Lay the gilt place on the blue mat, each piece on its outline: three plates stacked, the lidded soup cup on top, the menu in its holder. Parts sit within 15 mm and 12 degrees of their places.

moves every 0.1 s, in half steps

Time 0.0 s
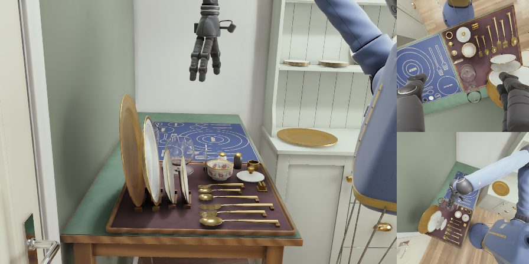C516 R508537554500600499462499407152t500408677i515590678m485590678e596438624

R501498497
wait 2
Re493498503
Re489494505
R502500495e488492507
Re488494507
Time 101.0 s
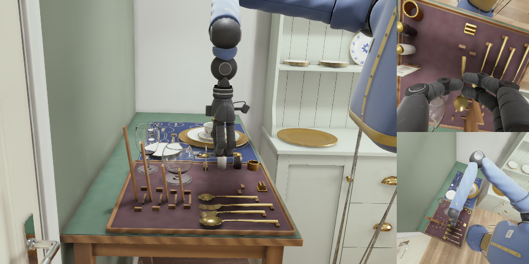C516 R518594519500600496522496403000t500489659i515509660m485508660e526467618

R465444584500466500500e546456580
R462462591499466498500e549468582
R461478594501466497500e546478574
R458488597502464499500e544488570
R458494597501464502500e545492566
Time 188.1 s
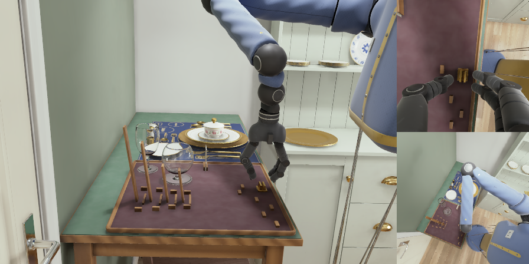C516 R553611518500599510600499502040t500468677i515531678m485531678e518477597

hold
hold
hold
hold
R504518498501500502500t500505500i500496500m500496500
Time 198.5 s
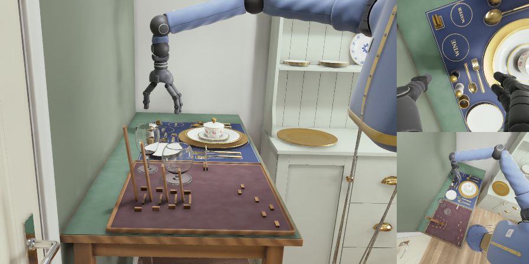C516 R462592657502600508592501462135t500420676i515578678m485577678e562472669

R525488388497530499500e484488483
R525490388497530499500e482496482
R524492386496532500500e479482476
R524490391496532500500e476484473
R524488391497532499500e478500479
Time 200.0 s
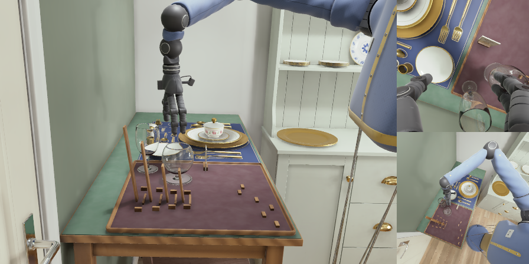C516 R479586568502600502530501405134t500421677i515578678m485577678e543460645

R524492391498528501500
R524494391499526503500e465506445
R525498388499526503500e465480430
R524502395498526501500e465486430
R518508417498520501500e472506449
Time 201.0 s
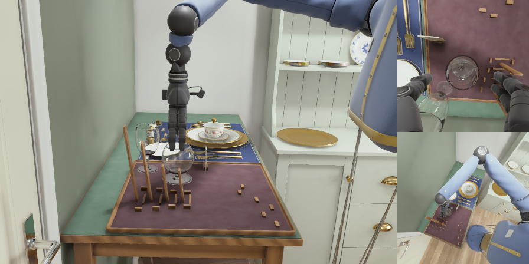C516 R485588535501600500501500400134t500421677i515578678m485577678e530461623

hold
hold
hold
R504514498t500506500i500495500m500494500
R504532498501500502500
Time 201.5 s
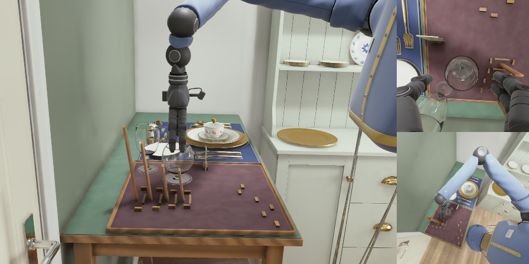C516 R485590535501600500501500400129t500423677i515576678m485575678e529461623

R503548497i500495500m500494500
R502554495i500495500m500494500
R505552496t500501500i500495500m500494500e490534491
R503544497t500502500i500494500m500494500
R503532497t500503500i500494500m500494500
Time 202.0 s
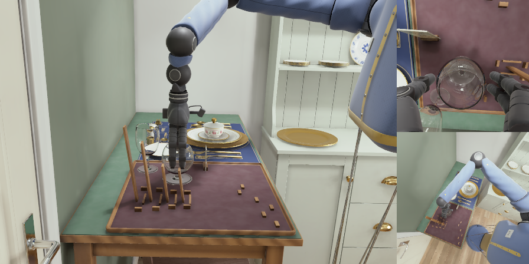C516 R485604534500600500501500400117t500428677i515568678m485566678e527470621

R504520498t500504500i500494500m500494500
Rt500504500i500494500m500494500
Rt500504500i500494500m500494500
Rt500504500i500494500m500494500
Rt500504500i500494500m500494500
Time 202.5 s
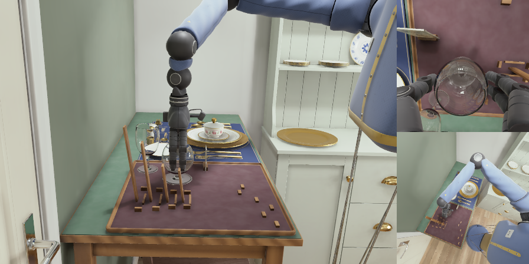C516 R485606534500600500501500400103t500433677i515559678m485558678e527472622

Rt500505500i500494500m500494500
R501498497t500500501i500494500m500499500
Rt500499500i500495500
Rt500504500i500499500m500498500
Rt500509500i500497500m500495500
Rt500513500i500494500m500492500
Rt500513500i500492500m500490500
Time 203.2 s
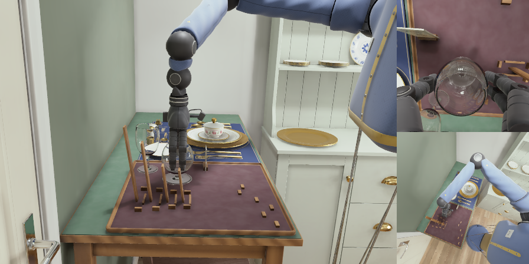C516 R485606535500600500501500400098t500435676i515555678m485556678e527472622

Rt500514500i500490500m500489500
hold
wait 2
R501484497
R501470497
R501454497
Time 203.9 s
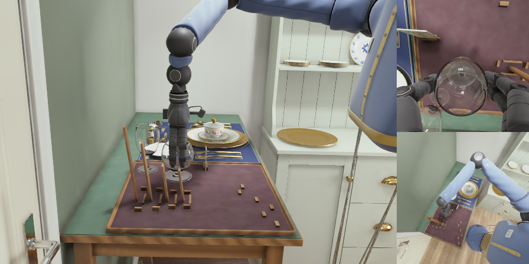C516 R485602534500600500501500400097t500436676i515555678m485556678e527471622

R501444497
R503450497
R504464498e504478500
R501478497
hold
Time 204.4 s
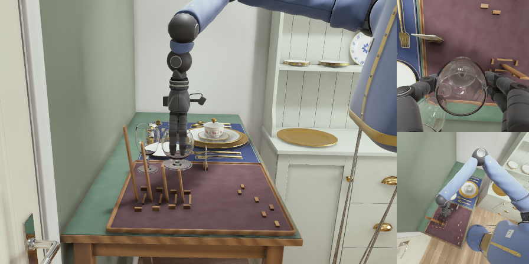C516 R485593534500600500501500400097t500436676i515555678m485556678e529464623

hold
hold
hold
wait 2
R501474497
R502448499
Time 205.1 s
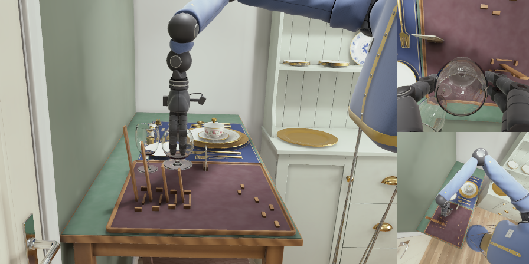C516 R485592534500600500501500400097t500436676i515555678m485556678e529463623

R503418501
R500398504e522440511
R499388513e528432515
R497390525e531440522
R493402546e536450535
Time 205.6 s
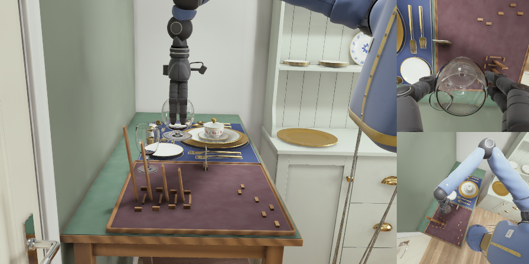C516 R485566538499600500501500400097t500436676i515555678m485556678e536447628

R488416565e544450543
R483440585e551440540
R483464596e551452546
R484486602e541486552
R483502605e534508555
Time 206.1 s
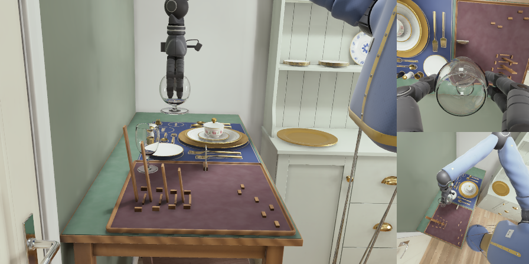C516 R481553562500600500501500400097t500436676i515555678m485556678e549435640

R482518603e531520554
R483526600e527524549
R485528599e526526548
R484526602e527524545
R485526599e525524539
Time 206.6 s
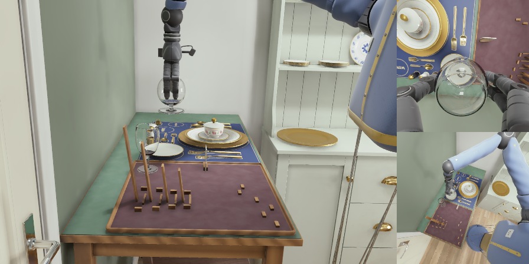C516 R476561591500600500501500400097t500436676i515555678m485556678e558441654

R482526598e522526537
R483528600e521538541
R483526600
R483526600
R483526600
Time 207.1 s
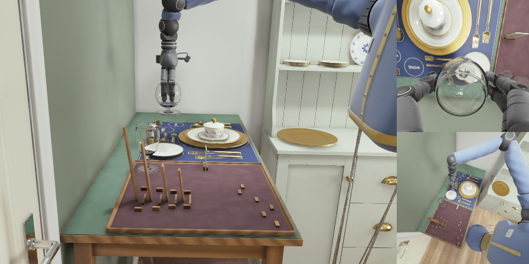C516 R471570619500600500501500400097t500436676i515555678m485556678e564449664

R485528599
R484526602e509524518
R483528600e505522513
R483528600e502524510
R485530599e498534510
